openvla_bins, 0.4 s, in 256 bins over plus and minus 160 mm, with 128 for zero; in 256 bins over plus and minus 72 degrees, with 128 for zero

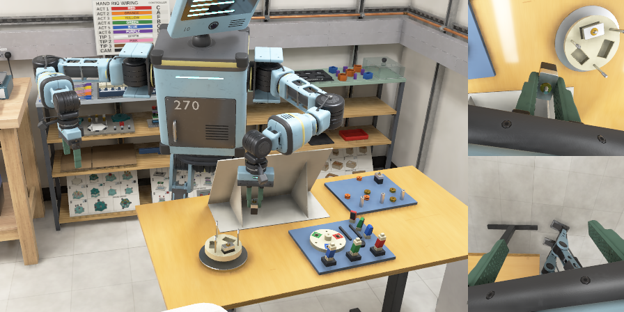R -567 5 1852, -4 89 45, -55 -39 74, 110. L 65 150 1680, -2 90 44, -100 -3 2, 21. Base. Camera 1074, 2 -89 -45

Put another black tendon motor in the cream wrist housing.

128 128 128 128 128 128 255 50 157 117 128 128 128 29 128 128 128
